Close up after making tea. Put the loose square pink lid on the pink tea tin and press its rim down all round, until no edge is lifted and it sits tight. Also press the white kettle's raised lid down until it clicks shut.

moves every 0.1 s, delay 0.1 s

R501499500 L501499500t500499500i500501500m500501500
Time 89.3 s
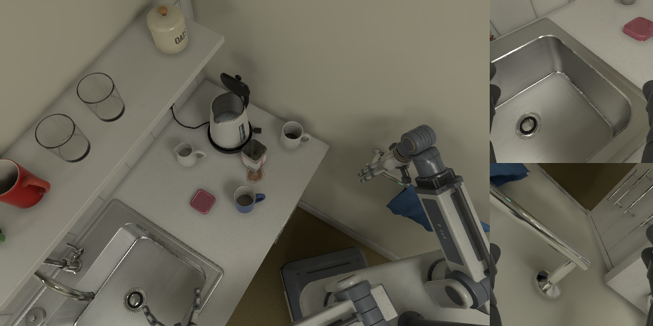C567 R612763352500600500402500478126t500425646i512574647m488574647e622712331 L443764252461545580592517535126t500575645i512426647m488426647e490737213

L501500505500501500500t500491500i500509500m500509500
L502502512499503499500t500488500i500512500m500512500
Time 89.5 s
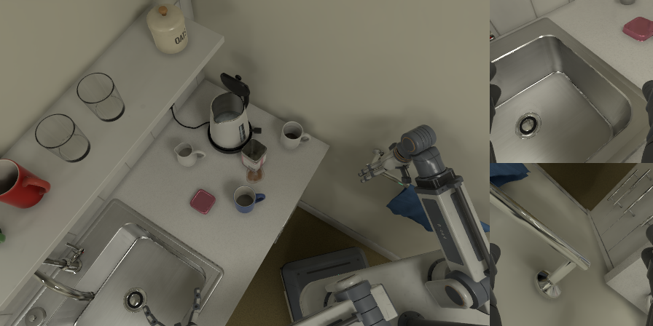C567 R612763352500600500402500478126t500425646i512574647m488574647e622712331 L443764253461545581592517535126t500573646i512428647m488428647e490738213

L503506523498507499500t500489500i500511500m500511500
L505509534497510498500t500493500i500501500m500501500
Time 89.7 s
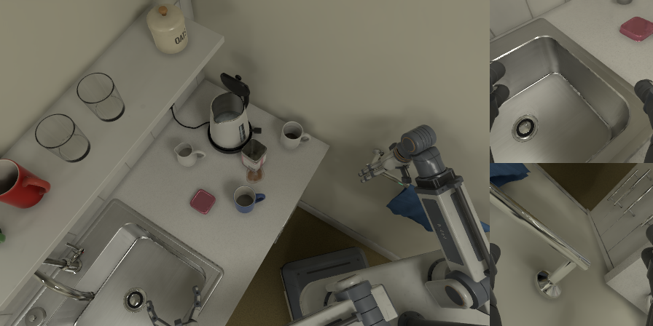C567 R612763352500600500402500478126t500425646i512574647m488574647e622712331 L443765257465546582594517531110t500564646i512437647m488437647e488738216

L506512544495512498500t500494502i500505501m500505501
L507514550495514498500t500502500i500504500m500504500
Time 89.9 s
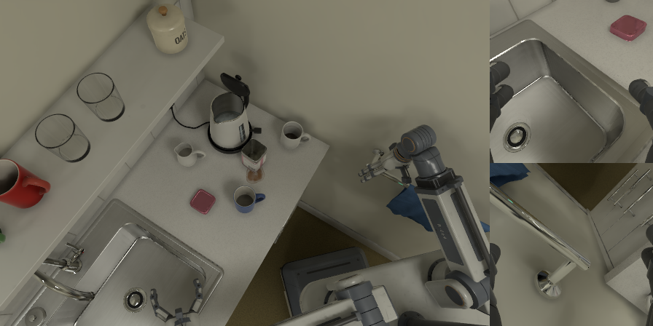C567 R612763352500600500402500478126t500425646i512574647m488574647e622712331 L445768266473549583596516522107t500561646i512437647m488437647e486739222

L507515553495516498500t500500499i500504499m500504499
L507515554495516497500t500499498i500502499m500502499
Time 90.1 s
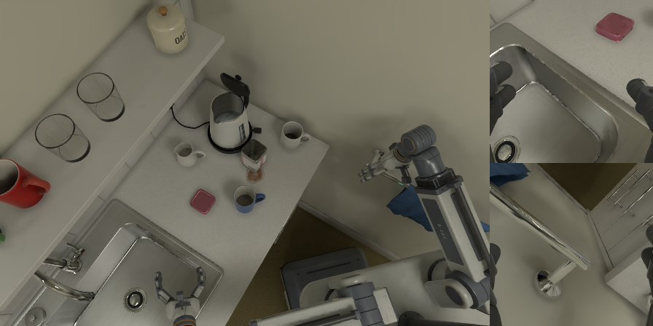C567 R612763352500600500402500478126t500425646i512574647m488574647e622712331 L446772277483552583598515511103t500562646i512442647m488442647e482740230

L507515555494515498500t500498500i500501500m500501500
L507515555494515499500t500484501i500513501m500513501
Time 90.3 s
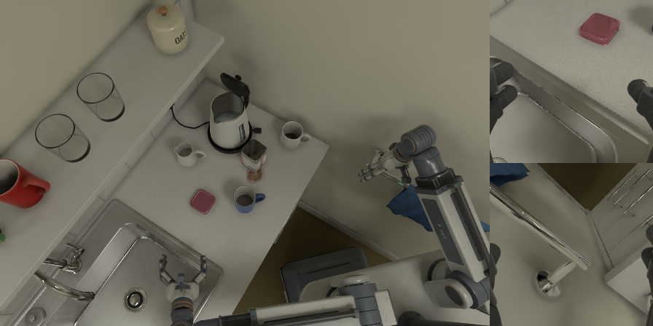C567 R612763352500600500402500478126t500425646i512574647m488574647e622712331 L448775288493556582599514499101t500560645i512442647m488442647e477741239

L508515555494515499500t500499500i500501500m500501500
L508515554494515499500i500498500m500498500
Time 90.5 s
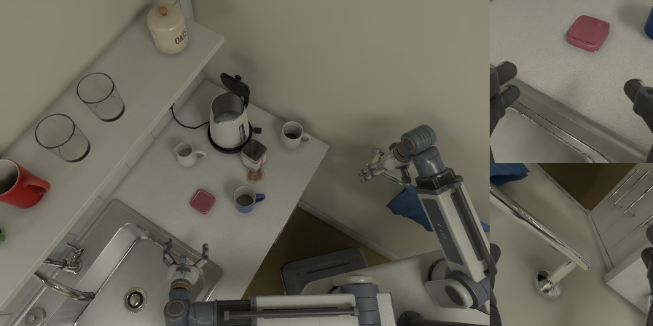C567 R612763352500600500402500478126t500425646i512574647m488574647e622712331 L450779299502560580598513488087t500552647i512448647m488448647e474742250

L507515554494516499500
L507514554494516500500
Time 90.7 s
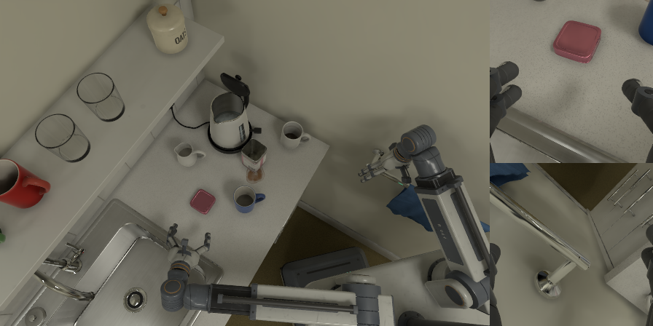C567 R612763352500600500402500478126t500425646i512574647m488574647e622712331 L452782311512563577596511476098t500558646i512443647m488443647e469743260

L507513552495515500500
L507512547495513501500
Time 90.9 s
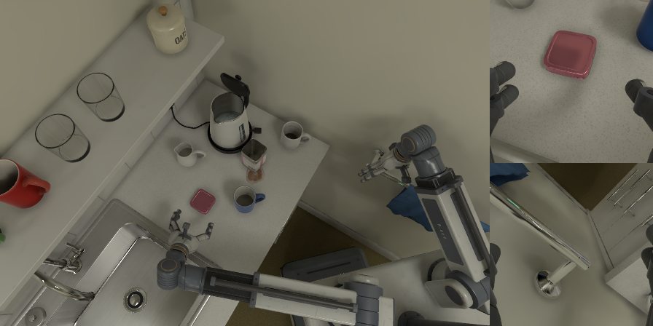C567 R612763352500600500402500478126t500425646i512574647m488574647e622712331 L453785321520566572593510465099t500559646i512443647m488443647e466744271

L506510538496510501500
L504507527497507501500
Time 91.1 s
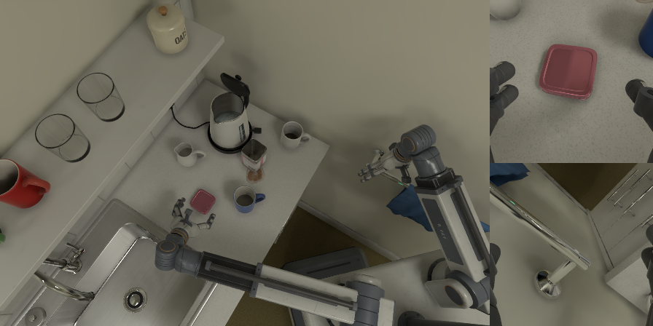C567 R612763352500600500402500478126t500425646i512574647m488574647e622712331 L454788330525569568590509457099t500559646i512442647m488442647e463745281

L503503515499504500500
L501500506
